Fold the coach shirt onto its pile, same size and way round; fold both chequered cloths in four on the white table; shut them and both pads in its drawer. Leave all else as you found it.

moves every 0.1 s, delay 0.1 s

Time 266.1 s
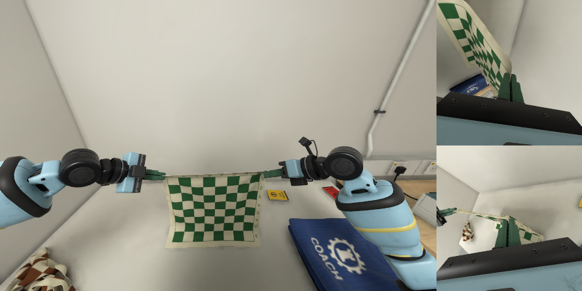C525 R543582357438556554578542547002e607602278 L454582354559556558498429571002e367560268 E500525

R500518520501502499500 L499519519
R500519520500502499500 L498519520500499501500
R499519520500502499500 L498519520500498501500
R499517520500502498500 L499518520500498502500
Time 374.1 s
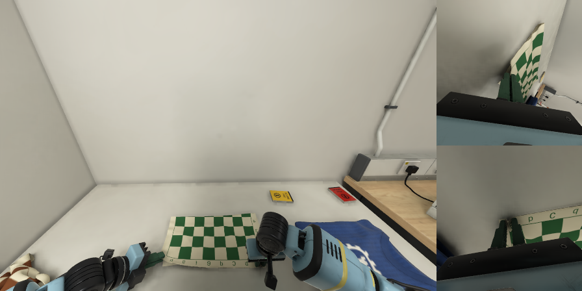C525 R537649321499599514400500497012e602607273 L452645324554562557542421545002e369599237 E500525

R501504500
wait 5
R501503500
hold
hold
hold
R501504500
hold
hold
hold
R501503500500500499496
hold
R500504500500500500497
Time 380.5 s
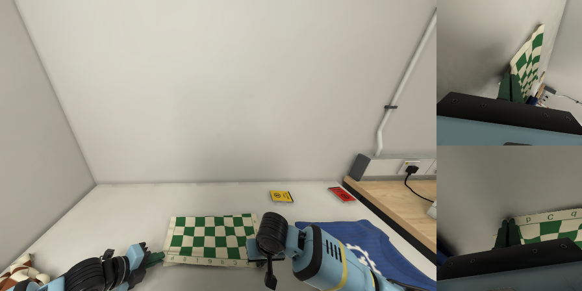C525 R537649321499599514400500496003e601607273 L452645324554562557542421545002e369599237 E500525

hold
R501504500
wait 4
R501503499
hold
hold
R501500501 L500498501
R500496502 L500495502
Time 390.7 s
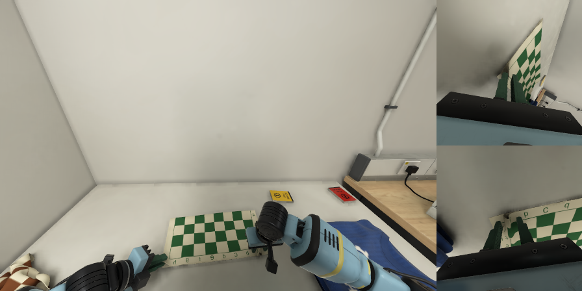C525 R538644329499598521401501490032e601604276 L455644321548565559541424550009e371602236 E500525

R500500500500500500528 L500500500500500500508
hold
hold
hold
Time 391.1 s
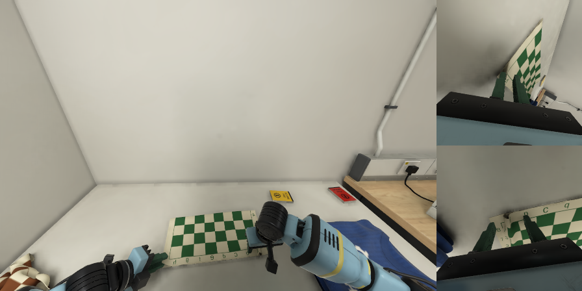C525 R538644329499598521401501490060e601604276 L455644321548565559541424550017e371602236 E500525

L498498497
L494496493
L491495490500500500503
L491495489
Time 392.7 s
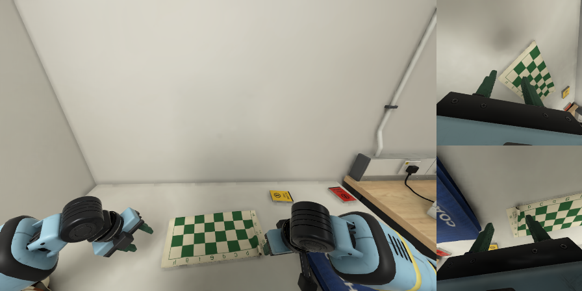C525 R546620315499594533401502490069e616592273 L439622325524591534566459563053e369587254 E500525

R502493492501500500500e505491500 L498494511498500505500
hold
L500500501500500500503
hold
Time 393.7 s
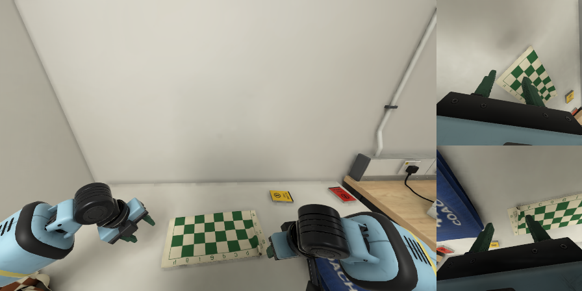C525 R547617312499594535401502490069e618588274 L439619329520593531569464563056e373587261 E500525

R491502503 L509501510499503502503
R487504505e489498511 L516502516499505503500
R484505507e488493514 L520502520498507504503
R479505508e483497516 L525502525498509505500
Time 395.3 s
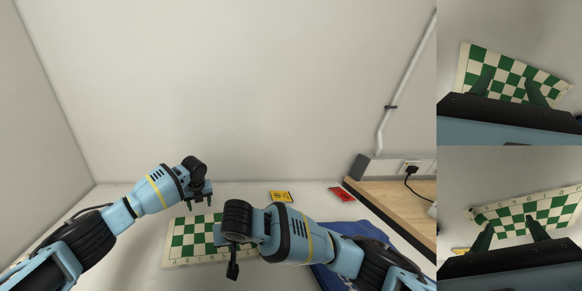C525 R509629325498594533401501490069e583594291 L484628362503599513597494522069e430581298 E500525

R478513507500500501500 L529516505499508504500
R487518503 L516519503
R495520501 L505520501
R499519500 L500520500500500500500
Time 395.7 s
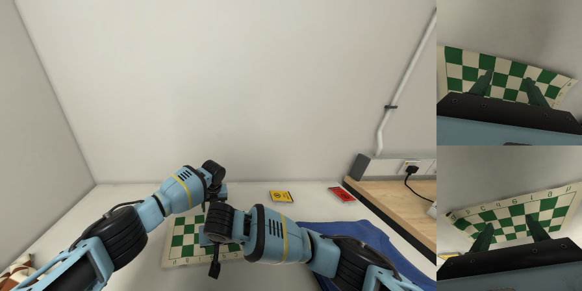C525 R500636328497595532401500490069e575596291 L496636364499599510599500510069e447580298 E500525

R500516500 L500517500
R501512500 L500513500
R500508500 L500509500
R500504500
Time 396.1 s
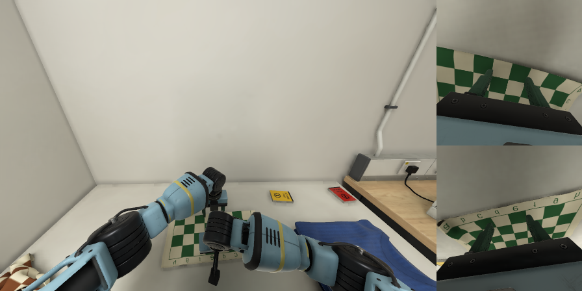C525 R500642328497595532401500490069e575598290 L496642364499599510599500510069e449582297 E500525

L500501500
hold
hold
R500501500 L500501500
R500503500 L500502500
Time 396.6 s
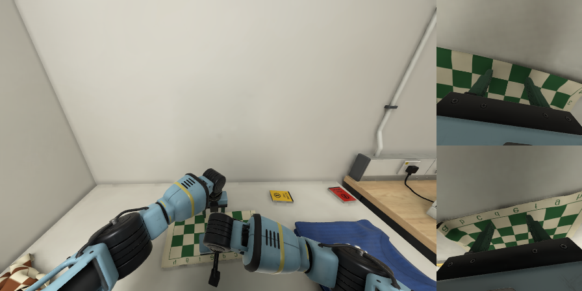C525 R500643328497594533401500490069e575599290 L496643364499599510599500510069e449583297 E500525

R500505499499500500500 L500504500
R500505499 L501505500
R499506500 L501506500
R500507500 L501506499
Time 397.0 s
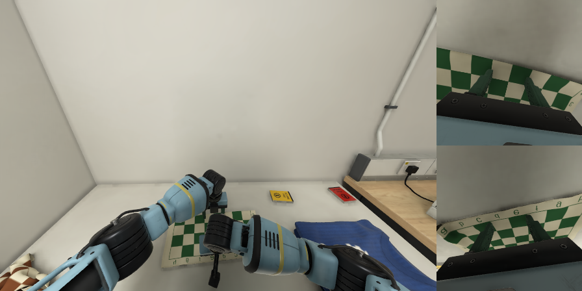C525 R500645328497595532401500490069e575600289 L496645364499599510599500510069e450583297 E500525

R500507499 L501506499
R500506499 L501505500500501500500
R500505500 L501504500
R500504500 L500503500
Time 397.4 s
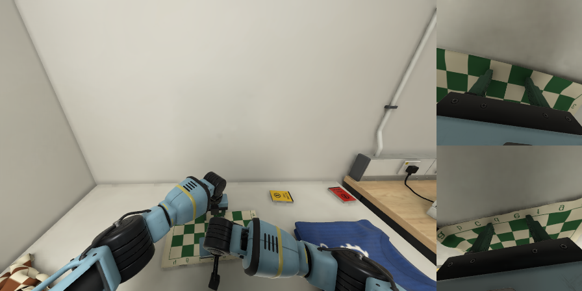C525 R500648327497595532401500490069e575601289 L497647364499599510600500510069e451584297 E500525

hold
hold
L500500500
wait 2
R500501501 L500502500
R500503501 L500504500
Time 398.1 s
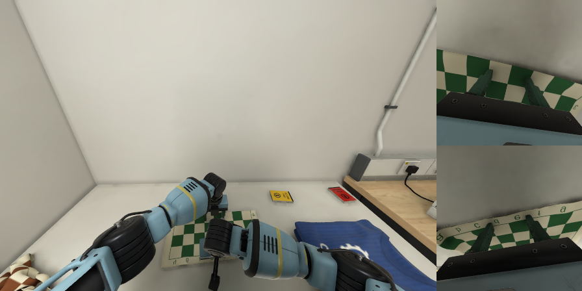C525 R500649327497595532401500490069e575601288 L497648364499599510600500509069e451584296 E500525

R500504501 L500505501
R500504501 L500506501
hold
R500504501500501500490 L500505500500500500490
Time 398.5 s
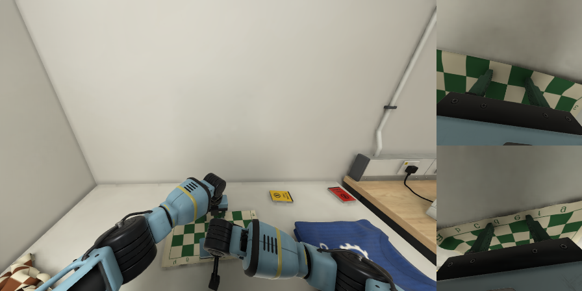C525 R500649328497595532401500490069e575601289 L497648364499599511600500509068e452584297 E500525

hold
L499504500
R500504501499500500497
hold
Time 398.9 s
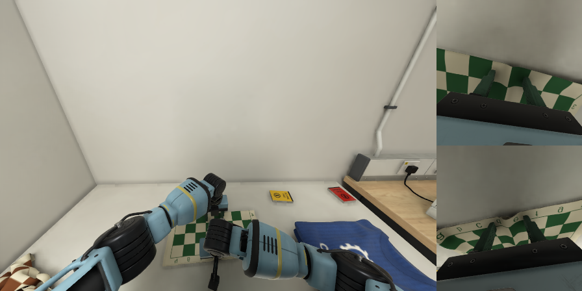C525 R500649328497595532400500491059e575602289 L497648364500599511600499509059e451584297 E500525

hold
hold
R501503500
hold
R500504500500500500503
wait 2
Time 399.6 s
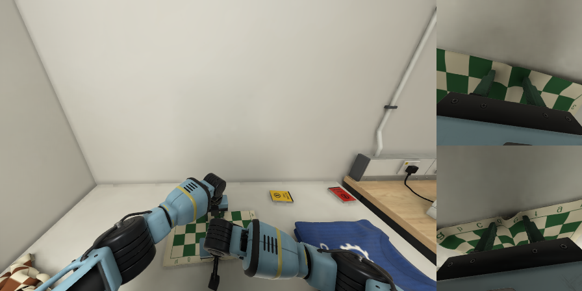C525 R500649328496595532400499490059e575601289 L497648364500599511600499509059e451584297 E500525

R501504501499500500497
hold
L499505501
R501504500500500499500
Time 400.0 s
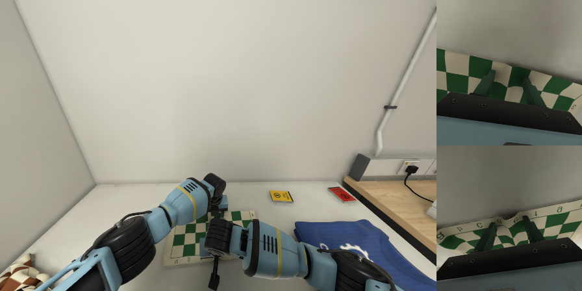C525 R500649328496595532400499490056e575601289 L497648364500599511600499509059e451584297 E500525

hold
R500505501 L499504500
R500505501499500500503
hold
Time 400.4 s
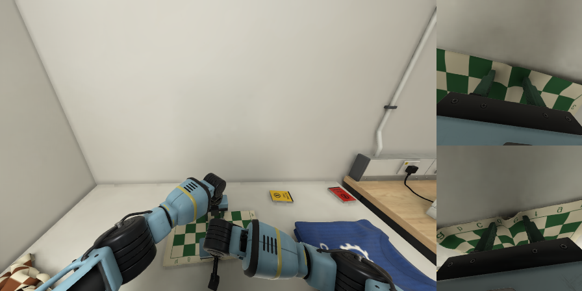C525 R500649328497595532400500490056e574601289 L497648364500599511600499509059e451584297 E500525

R501504500 L499505501
R501504500500500500497
hold
R501505501
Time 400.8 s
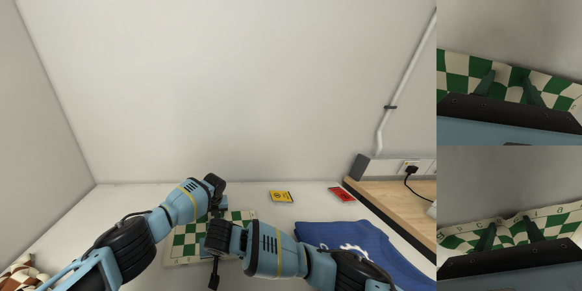C525 R500649328496595532400499490056e575602289 L497648364500599511600499509059e452584297 E500525

L499504500
hold
L499505501
R501504500500500499503
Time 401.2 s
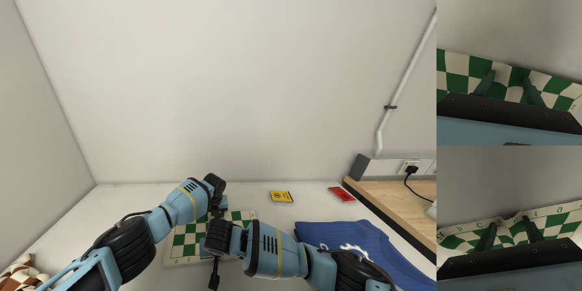C525 R500649328496595532400499490056e575602289 L497648364500599511600499509059e451584297 E500525

hold
R500505501499500500500
R500505501499500500497
hold
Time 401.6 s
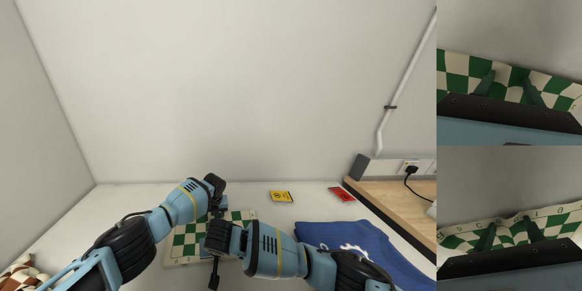C525 R500649328496595532400500490059e575602289 L497648364500599510600499509059e452584297 E500525

hold
R501504500
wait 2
R501505501499500500503 L499504500
hold
L499505501
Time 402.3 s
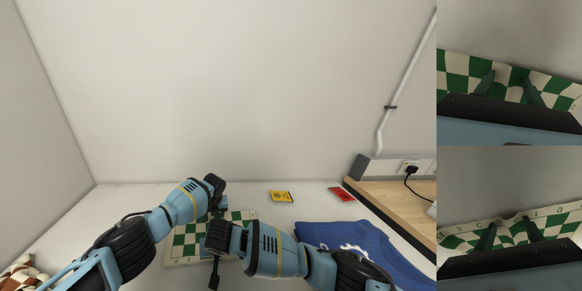C525 R500649328496595532400499490059e575602289 L497648364500599511600499509059e451584297 E500525

R501505500500500499497
hold
hold
hold
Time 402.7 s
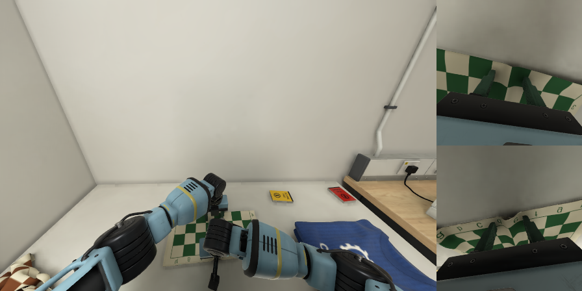C525 R500649328496595532400500490056e575602289 L497648364500599510600499509059e452584297 E500525

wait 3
R501504500499500500503
hold
R500505501
R500505501500500499497
R501505500500500500490 L499504500500499501490
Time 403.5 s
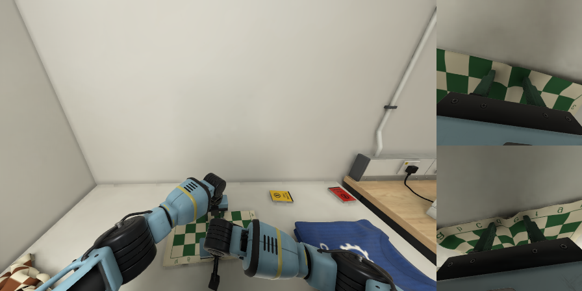C525 R500649328496595532400500490059e574602289 L497648364500599510600499509059e452584297 E500525

R501504500499500500490 L499505500500499501490
R501505500
L499505500500500500497
hold
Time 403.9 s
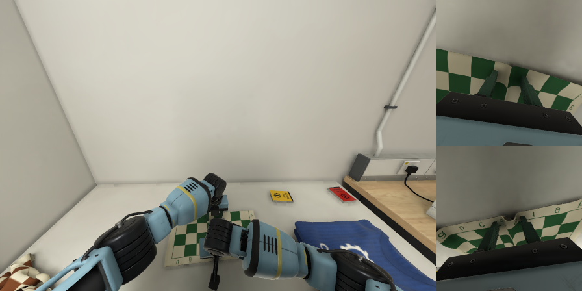C525 R500649328496595532400499490047e575602289 L497648364499599511600500510049e452584297 E500525

hold
R501505500500500500490 L499505501500500501490
R501505500500500500490
R501505501499500500497 L499505500500500501497
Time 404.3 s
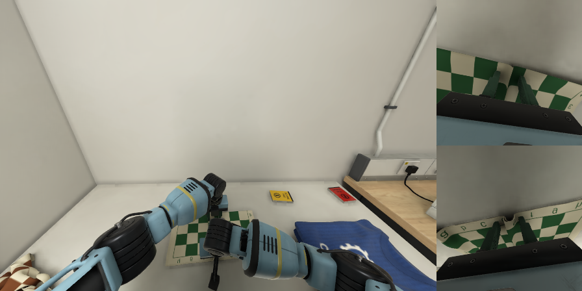C525 R500649328496594533401499490037e575602288 L497648364499599511600500510036e452584297 E500525

hold
R500505500499500499490 L499505500500500500490
hold
R500504500500500500497
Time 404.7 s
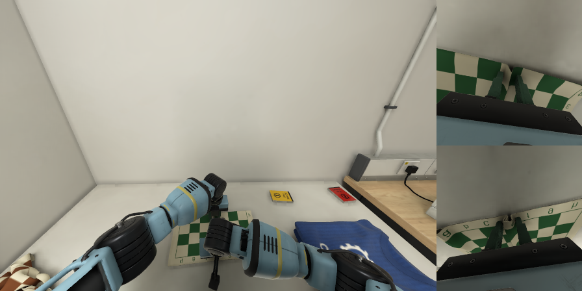C525 R500649328496595532401500490025e574602289 L497648364499599511600500509024e451584297 E500525

hold
R501505500500500500490 L498505500499500501490
L498505500500500501490
L499505501500500500497
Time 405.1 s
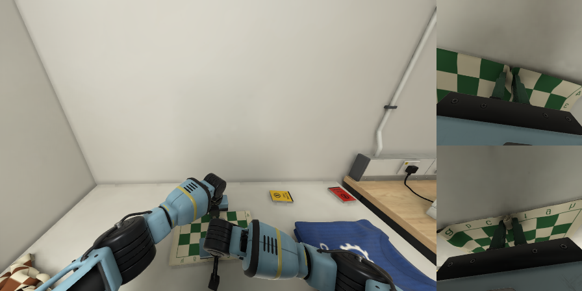C525 R500649328496594533401500490014e575602288 L497648364499599511600500509014e451584297 E500525

hold
R500505500499500500493 L498506500500499500494
R500505500499500500493 L498505500500499501494
R500505500499500500495
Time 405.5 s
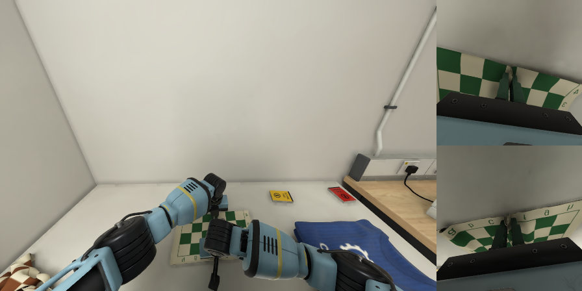C525 R500649328496594533401500490010e575602289 L497648364500599511600499510004e451584297 E500525

R500505500499500500495
hold
L499505501500500500490
hold
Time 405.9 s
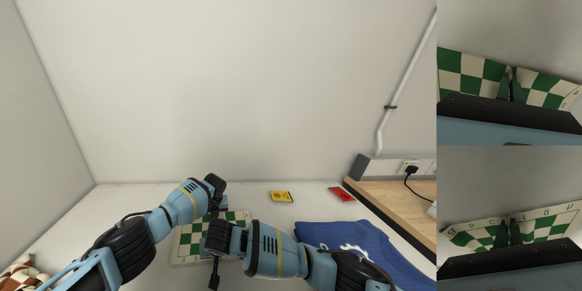C525 R500649328496594533400499490007e575602288 L497648364499599511600500510004e451584297 E500525

hold
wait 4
R501502499 L498502501
R501499499 L498500501
R501495500 L498495501
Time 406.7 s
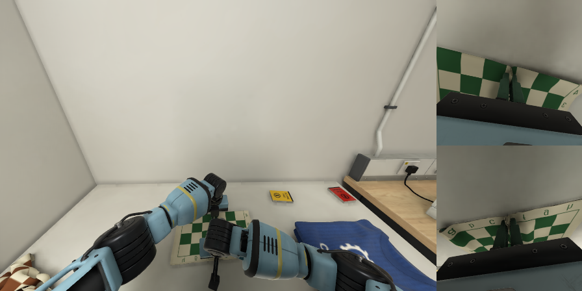C525 R500649328496594533400500490007e575602288 L497648364499599511600500510004e451584297 E500525

R501490500 L498490501
R501486500500500499500 L499486500
R501484499 L500485500
R500485499 L500486500
